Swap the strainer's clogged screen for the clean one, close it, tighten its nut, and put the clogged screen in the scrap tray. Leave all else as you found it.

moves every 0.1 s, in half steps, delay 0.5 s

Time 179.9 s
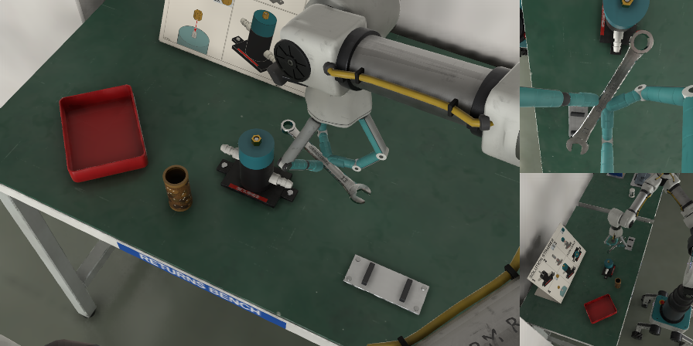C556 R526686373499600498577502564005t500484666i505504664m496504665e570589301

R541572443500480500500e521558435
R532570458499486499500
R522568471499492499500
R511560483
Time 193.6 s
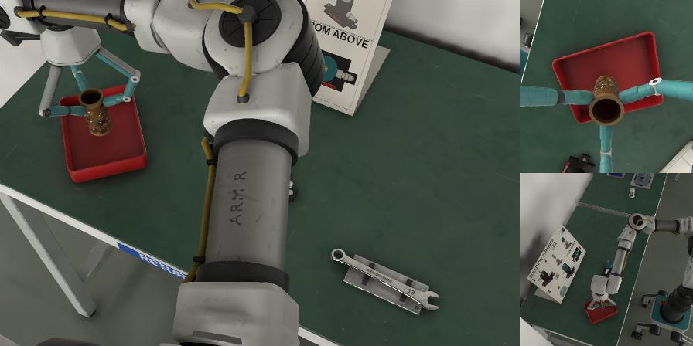C556 R432697413500600500551500586032t500478666i520512666m480511667e501606355

hold
hold
hold
Rt500503499i495498498m505498498
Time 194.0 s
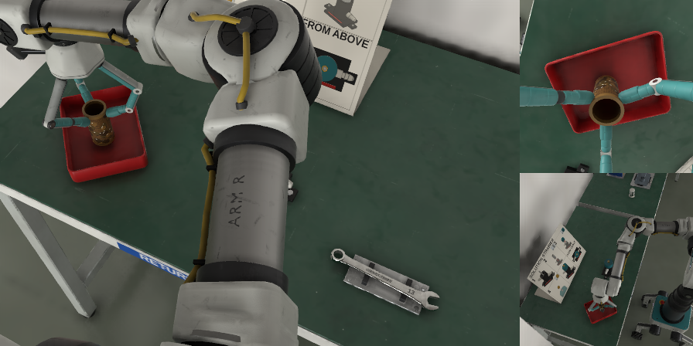C556 R432704413500600500551500586032t500478666i520512666m480511667e501610355

Rt500501500i499500500m500500501
Rt500499500i501500500m499500500
Rt500498500i501500500m499501500
Rt500498500i502501500m498501500
Rt500497500i502501500m498501500
Rt500492509i508505509m493504509
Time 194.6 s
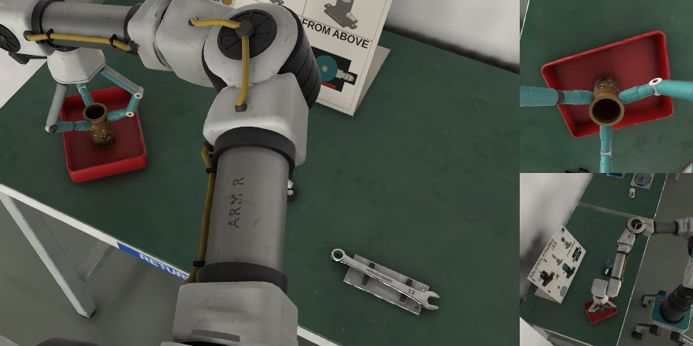C556 R432706413500600500551500586034t500477667i520512667m479512667e500611355

Rt500491511i508504511m493504511
Ri506503509
hold
R499488499m500501501
R499472499
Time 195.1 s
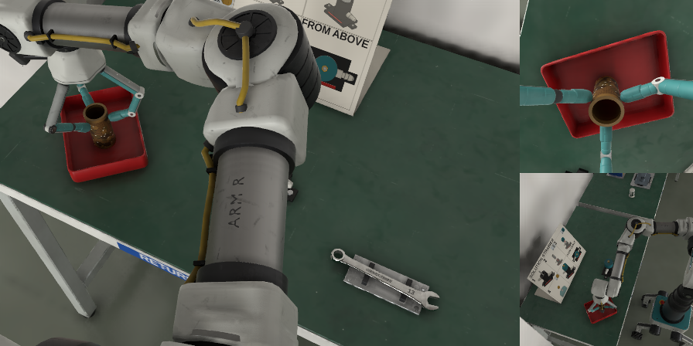C556 R432706413500600500551500586039t500474667i523513667m477513667e500612355

R499448499e503468494
R500424497
R503404494
R508390486
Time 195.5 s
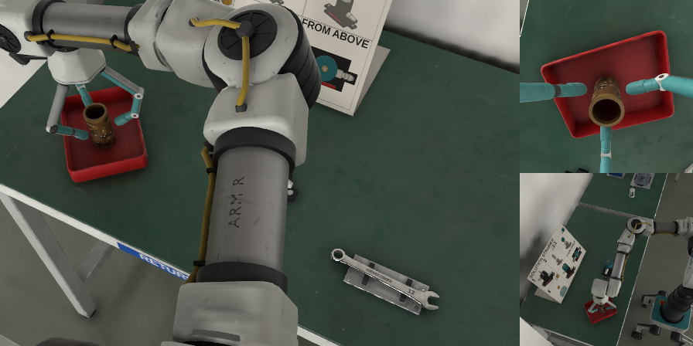C556 R432706413500600500551500586056t500466678i530517678m470517678e500612355

R514386477
R519390468
R523404464e538442475
R525420463e533446477
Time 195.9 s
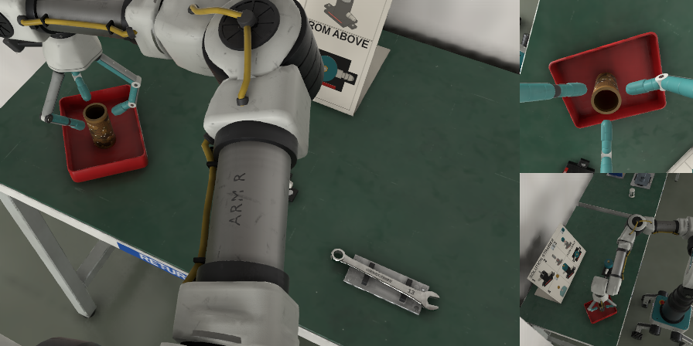C556 R432696413500600500551500586056t500466678i530517678m470517678e501605354

R522436466
R518452470
R512466479
R507480487
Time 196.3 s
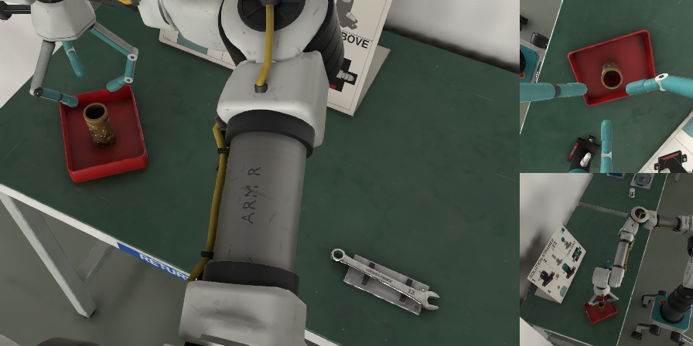C556 R435678409500600500551500586056t500466678i530517678m470517678e507596351

hold
hold
hold
hold
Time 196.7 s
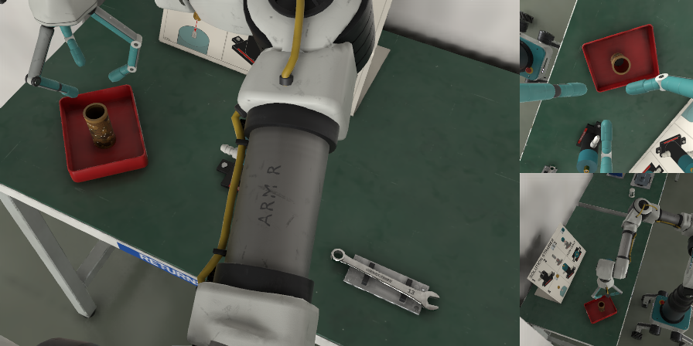C556 R438670404500600500550500586056t500466678i530517678m470517678e510590349

hold
hold
hold
hold
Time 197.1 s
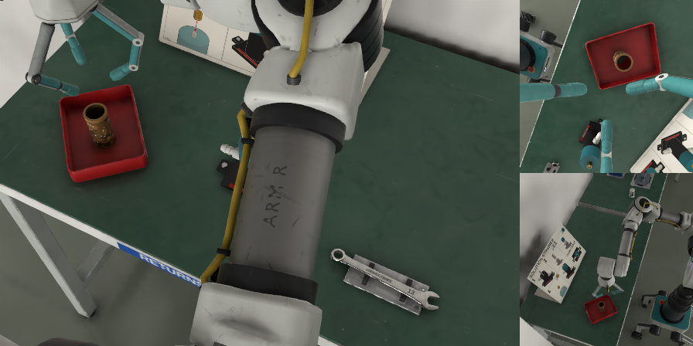C556 R439668403500600500551500586056t500466678i530517678m470517678e512589348

hold
hold
hold
hold
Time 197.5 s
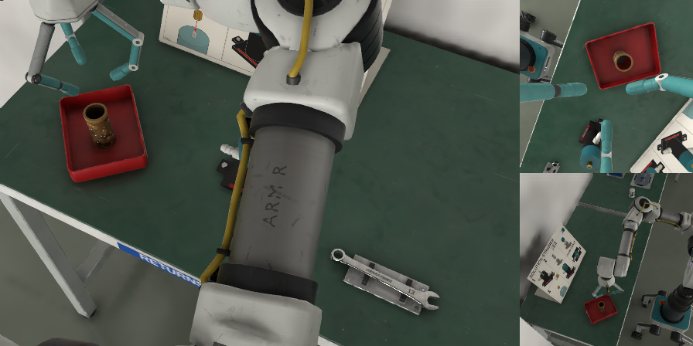C556 R439668403500600500551500586056t500466678i530517678m470517678e512589348

hold
hold
hold
hold
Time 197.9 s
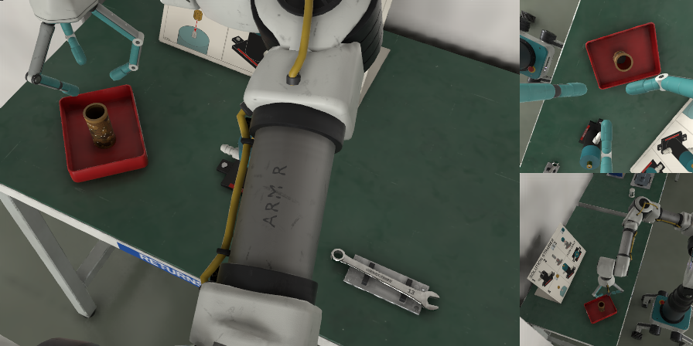C556 R439668403500600500551500586056t500466678i530517678m470517678e512589348

done
